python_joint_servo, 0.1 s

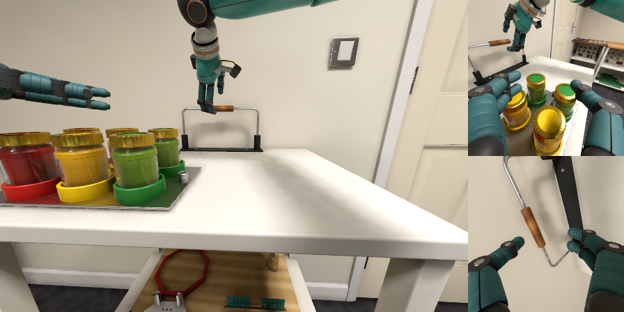R joints 132 53 -91 94 57 -83 -68, 694 -140 977, 72 -27 -64, -47 50 -73, 67, tips 0 -43 142, 12 41 144, -12 41 143. L joints 55 74 -23 114 142 -40 25, 494 101 958, 16 -97 -16, -99 -16 0, 78, tips 0 48 146, 12 -47 147, -12 -47 147. Torso joints 356. Base. Camera 180 -30 927, 92 -31 -25, -32 -95 0
right.servo_j([2.301, 0.930, -1.593, 1.645, 0.999, -1.451, -1.188])
right.gripper.move(0.067)
right.move_thumb(0.000, -0.043, 0.142)
right.move_index(0.012, 0.041, 0.144)
right.move_middle(-0.012, 0.041, 0.143)
left.servo_j([0.966, 1.300, -0.395, 1.988, 2.481, -0.696, 0.432])
left.gripper.move(0.078)
left.move_thumb(0.000, 0.048, 0.146)
left.move_index(0.012, -0.047, 0.147)
left.move_middle(-0.012, -0.047, 0.147)
torso.move(0.356)
base.move(0.000, 0.000, 0.000)

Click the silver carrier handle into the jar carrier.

right.servo_j([2.312, 0.948, -1.680, 1.621, 0.885, -1.363, -1.407])
right.move_index(0.012, 0.041, 0.143)
left.servo_j([0.900, 1.243, -0.230, 1.797, 2.484, -0.946, 0.388])
left.move_index(0.012, -0.047, 0.146)
left.move_middle(-0.012, -0.048, 0.146)
